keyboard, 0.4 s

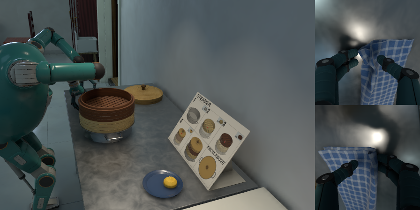R -439 738 1514, 29 96 2, -96 29 -4, 37, tips 0 -28 145, 12 27 147, -12 27 146. L -458 739 1784, 29 96 1, 96 -29 5, 37, tips 0 28 145, 12 -26 147, -12 -26 146. Base. Camera 764, 2 42 91, 100 -6 0

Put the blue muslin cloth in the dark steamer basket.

R> a10 r1 k1 j12 z6 thumb 0 -3 0 index 0 3 0 middle 0 2 0 L> a11 r1 j12 z5 thumb 0 2 0 index 0 -2 0 middle 0 -3 0
